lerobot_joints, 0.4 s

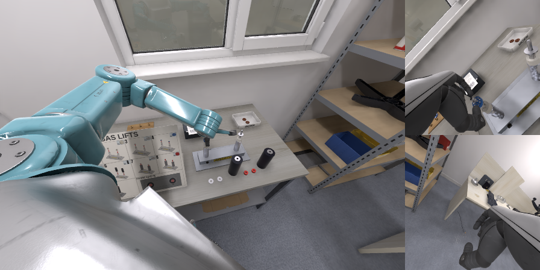R joints 94 58 -89 107 -126 104 -70, 504 -379 280, 0 0 -100, 41 -91 0, 22, tips 16 21 106, 17 72 108, 6 44 74. L joints 89 50 -106 122 42 -95 123, 452 268 171, 0 1 -100, -70 -71 -1, 16, tips 18 -25 107, 19 -67 109, 6 -44 63. Torso joints 335. Base. Head 36 48. Camera 123 46 639, 54 39 -74, 59 -81 0
{"right_j1.pos": 93.7, "right_j2.pos": 57.9, "right_j3.pos": -88.6, "right_j4.pos": 106.8, "right_j5.pos": -125.7, "right_j6.pos": 104.4, "right_j7.pos": -69.6, "right_grip.pos": 23, "right_thumb_x.pos": 16.3, "right_thumb_y.pos": 20.9, "right_thumb_z.pos": 106.3, "right_index_x.pos": 16.8, "right_index_y.pos": 72.4, "right_index_z.pos": 107.8, "right_middle_x.pos": 6.4, "right_middle_y.pos": 43.6, "right_middle_z.pos": 74.2, "left_j1.pos": 88.6, "left_j2.pos": 49.7, "left_j3.pos": -106.1, "left_j4.pos": 121.7, "left_j5.pos": 42.4, "left_j6.pos": -94.6, "left_j7.pos": 123.3, "left_grip.pos": 17, "left_thumb_x.pos": 17.7, "left_thumb_y.pos": -24.7, "left_thumb_z.pos": 107.0, "left_index_x.pos": 18.5, "left_index_y.pos": -66.7, "left_index_z.pos": 108.7, "left_middle_x.pos": 6.4, "left_middle_y.pos": -44.5, "left_middle_z.pos": 63.3, "t1.pos": 334.9, "forward.pos": 0.0, "left.pos": 0.0, "turn_left.pos": 0.0, "pan.pos": 35.9, "tilt.pos": 47.9}

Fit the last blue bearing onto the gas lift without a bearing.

{"right_j1.pos": 93.8, "right_j2.pos": 57.9, "right_j3.pos": -88.6, "right_j4.pos": 106.8, "right_j5.pos": -125.7, "right_j6.pos": 104.5, "right_j7.pos": -69.6, "right_grip.pos": 23, "right_thumb_x.pos": 16.2, "right_thumb_y.pos": 20.9, "right_thumb_z.pos": 106.3, "right_index_x.pos": 16.9, "right_index_y.pos": 72.5, "right_index_z.pos": 107.7, "right_middle_x.pos": 6.4, "right_middle_y.pos": 43.6, "right_middle_z.pos": 74.3, "left_j1.pos": 92.3, "left_j2.pos": 53.7, "left_j3.pos": -103.2, "left_j4.pos": 119.6, "left_j5.pos": 47.3, "left_j6.pos": -95.7, "left_j7.pos": 120.0, "left_grip.pos": 27, "left_thumb_x.pos": 16.7, "left_thumb_y.pos": -18.8, "left_thumb_z.pos": 106.9, "left_index_x.pos": 17.1, "left_index_y.pos": -74.6, "left_index_z.pos": 107.7, "left_middle_x.pos": 6.4, "left_middle_y.pos": -43.4, "left_middle_z.pos": 73.0, "t1.pos": 334.2, "forward.pos": 0.1, "left.pos": 0.0, "turn_left.pos": 0.0, "pan.pos": 35.8, "tilt.pos": 47.9}
